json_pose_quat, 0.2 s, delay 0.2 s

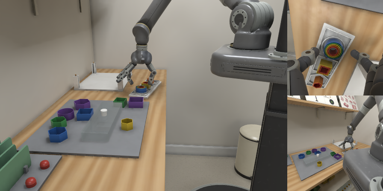R 590 -124 85, 4 1 -100, 88 48 4, 79, tips 0 -52 176, 30 122 160, 0 50 178, -30 124 157. Camera -11 1010 472, 43 -83 -35, -89 -46 -1
{"arm": {"position": [0.590, -0.124, 0.085], "rotation": [0.013, 0.511, 0.859, 0.016], "gripper": 0.079, "thumb": [0.000, -0.052, 0.176], "index": [0.030, 0.122, 0.160], "middle": [0.000, 0.050, 0.178], "ring": [-0.030, 0.124, 0.157]}}

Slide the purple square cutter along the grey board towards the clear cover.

{"arm": {"position": [0.578, -0.095, 0.094], "rotation": [0.017, 0.633, 0.774, 0.014], "gripper": 0.080, "thumb": [0.000, -0.053, 0.176], "index": [0.030, 0.125, 0.156], "middle": [0.000, 0.051, 0.178]}}
